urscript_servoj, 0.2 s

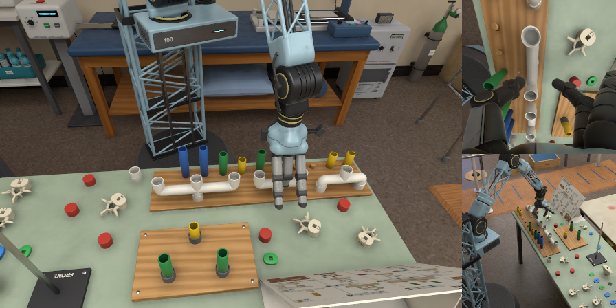R joints -9 48 -7 98 9 34 19, 755 38 847, 1 -1 -100, 92 -39 1, 52, tips 0 -39 176, 30 122 159, 0 36 178, -30 122 159. Torso joints 536. Base. Camera 1156 -356 1421, -63 37 -69, 49 87 2
servoj([-0.1500, 0.8379, -0.1277, 1.7104, 0.1572, 0.5936, 0.3352])
rq_move(169)
set_thumb([0.000, -0.039, 0.176])
set_index([0.030, 0.122, 0.159])
set_middle([0.000, 0.036, 0.178])
set_ring([-0.030, 0.122, 0.159])
set_torso([0.536])
set_base([0.000, 0.000, 0.0000])

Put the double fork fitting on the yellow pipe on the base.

servoj([-0.1700, 0.8641, -0.1192, 1.7266, 0.1690, 0.5554, 0.3541])
rq_move(168)
set_thumb([0.000, -0.038, 0.176])
set_index([0.030, 0.125, 0.156])
set_ring([-0.030, 0.126, 0.155])
set_base([0.000, 0.000, 0.0001])
